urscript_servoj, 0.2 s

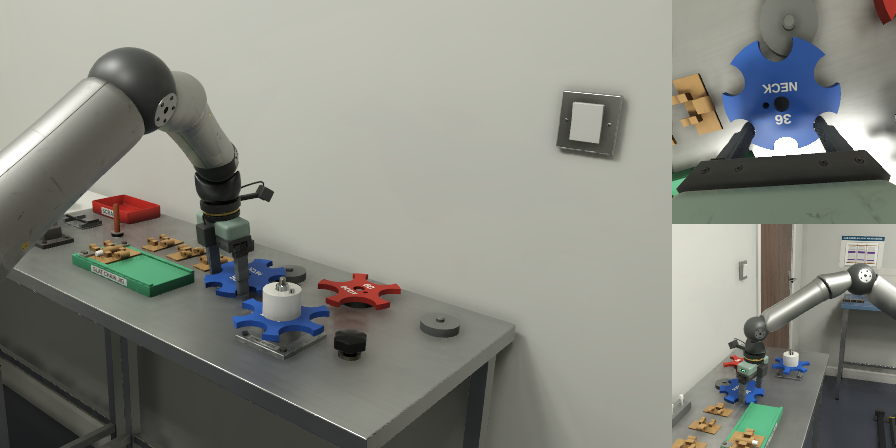R joints -3 52 29 73 -31 58 -129, 665 205 18, 11 -3 -99, -23 -97 0, 87. Torso joints 472. Base. Camera -113 -629 465, 76 58 -29, 62 -79 4
servoj([-0.0541, 0.9043, 0.5006, 1.2702, -0.5396, 1.0048, -2.2576])
rq_move(54)
set_torso([0.472])
set_base([0.000, 0.000, 0.0000])

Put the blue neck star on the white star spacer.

servoj([-0.0491, 0.8717, 0.5120, 1.2509, -0.5169, 1.0523, -2.2551])
rq_move(77)
